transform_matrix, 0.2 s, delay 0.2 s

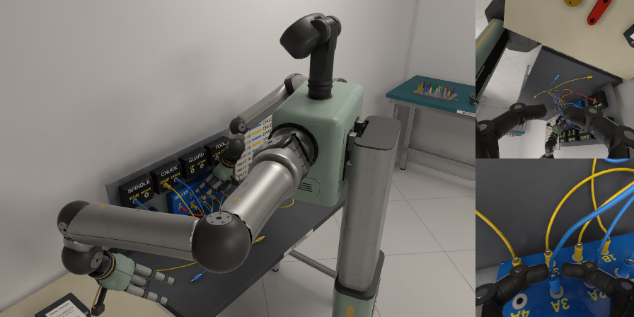R 524 -251 103, 35 9 -93, 29 94 20, 12, tips 0 -15 129, 23 103 128, 0 14 130, -23 103 129. L 348 496 328, 5 -56 -83, 99 10 -1, 17, tips 0 18 129, 23 -103 129, 0 -16 131, -23 -103 129. Base. Camera -224 1082 1077, 38 -79 -47, -90 -43 -2
right matrix: -0.891 0.286 0.354 0.524 0.336 0.938 0.087 -0.251 -0.307 0.196 -0.931 0.103; gripper: 0.012; thumb: 0.000 -0.015 0.129; index: 0.023 0.103 0.128; middle: 0.000 0.014 0.130; ring: -0.023 0.103 0.129
left matrix: -0.087 0.995 0.049 0.348 0.824 0.100 -0.557 0.496 -0.559 -0.008 -0.829 0.328; gripper: 0.017; thumb: 0.000 0.018 0.129; index: 0.023 -0.103 0.129; middle: 0.000 -0.016 0.131; ring: -0.023 -0.103 0.129
base: 0.000 0.000 0.000

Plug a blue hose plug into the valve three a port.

right matrix: -0.890 0.285 0.355 0.523 0.335 0.938 0.088 -0.250 -0.307 0.197 -0.931 0.104; gripper: 0.000; thumb: 0.000 -0.009 0.129; middle: 0.000 0.007 0.130; ring: -0.023 0.102 0.129
left matrix: -0.087 0.995 0.050 0.347 0.824 0.100 -0.558 0.496 -0.560 -0.008 -0.829 0.329; index: 0.023 -0.102 0.130; middle: 0.000 -0.017 0.131
